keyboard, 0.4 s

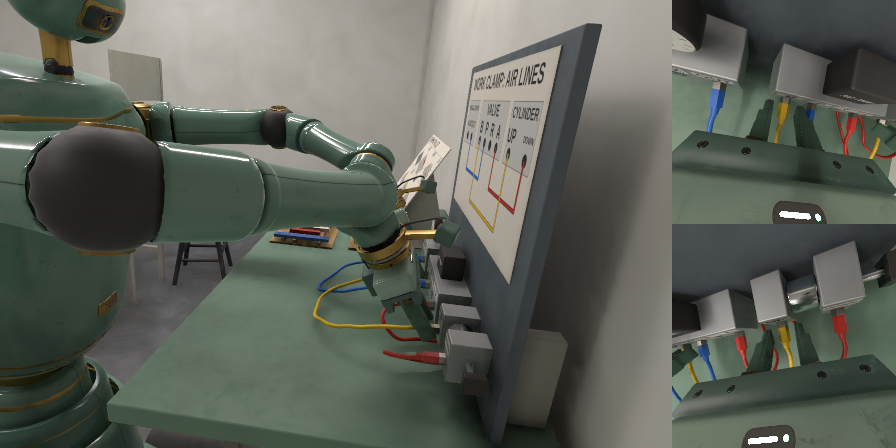R 148 298 514, 52 85 9, -12 18 -98, 30. L 173 299 705, 48 85 -22, -14 -18 -97, 30. Base. Camera 368, 2 30 95, 100 -7 0

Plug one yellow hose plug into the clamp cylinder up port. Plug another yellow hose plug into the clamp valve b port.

R> a1 r12 s1 L> r12 w2
